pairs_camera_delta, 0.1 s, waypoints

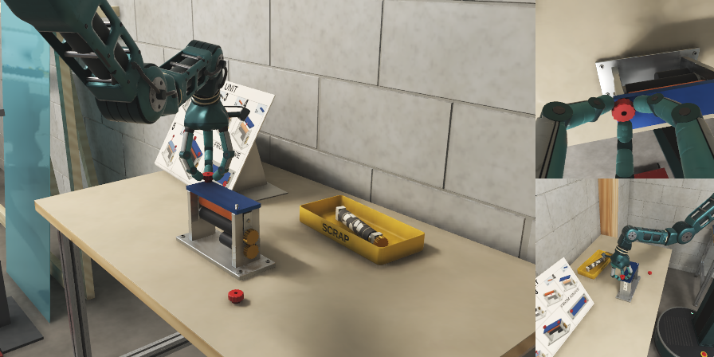R -125 -11 1243, 1 99 16, 5 16 -99, 26, tips 0 -23 152, 18 10 152, -17 10 152. Base. Camera 552, 0 -94 -33

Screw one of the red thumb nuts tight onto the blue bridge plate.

position x=+1 y=-1 z=-1 rotation rx=-0.1 ry=-37.0 rz=-13.2 grip=+3 thumb thumb_x=+0 thumb_y=-2 thumb_z=+0 index index_x=+2 index_y=+1 index_z=+0 middle middle_x=-2 middle_y=+1 middle_z=+0 | base forward=+0 left=+0 turn_left=+0.0
